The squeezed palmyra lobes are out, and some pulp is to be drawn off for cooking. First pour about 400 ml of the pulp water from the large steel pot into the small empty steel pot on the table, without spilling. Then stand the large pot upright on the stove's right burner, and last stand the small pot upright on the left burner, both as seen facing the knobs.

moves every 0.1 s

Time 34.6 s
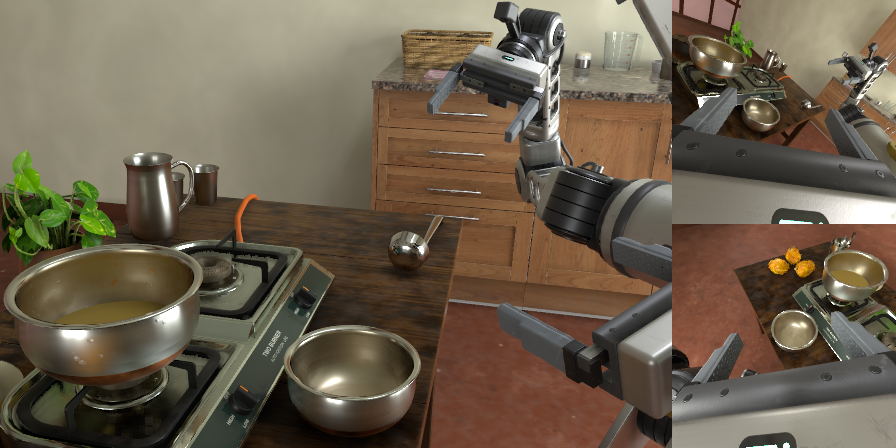C522 R550559488443550434419480555110e597598548 L548564372454507589585474546110e619616319

hold
R496502499501499500500
R490505497503499499494
R479510493507497498500
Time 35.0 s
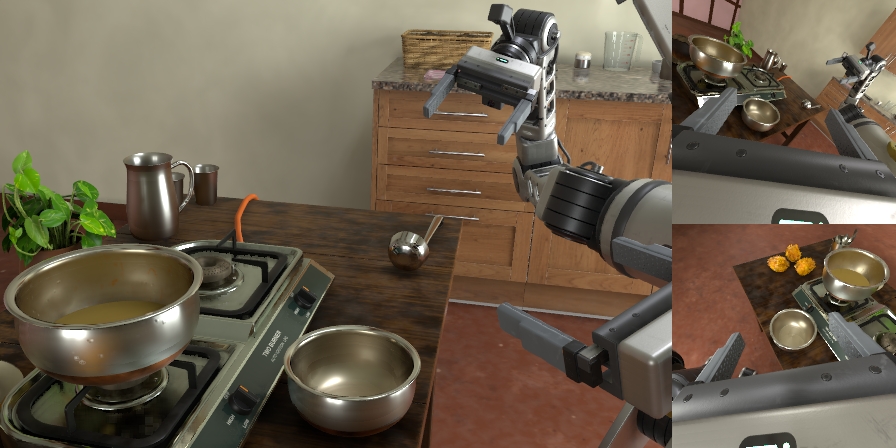C522 R547561487445552435418479554104e596597549 L548564372454507589585474546110e619616319

R468515489510495497493
R461518487512494497500
R458520486514494497495
R457520486514494497500
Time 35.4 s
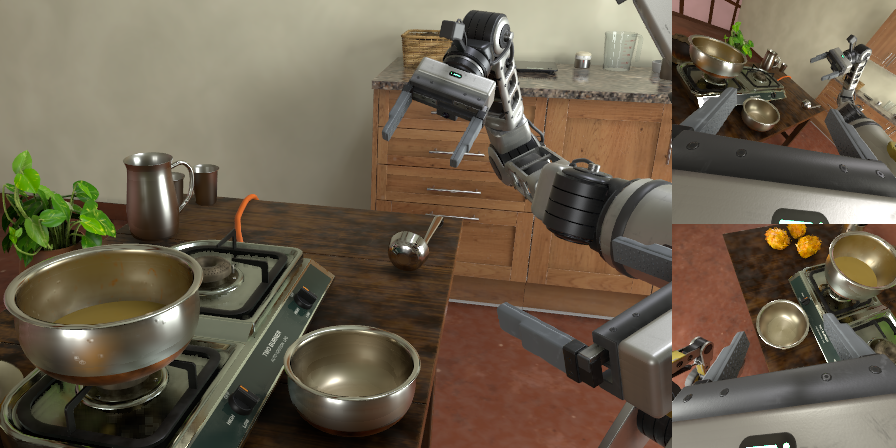C522 R531569481453567442412475541093e586589550 L548564372454507589585474546110e619616319

R456520486514494496495
R456520487514494496500
R456520487514494497495
R456519487514494497500
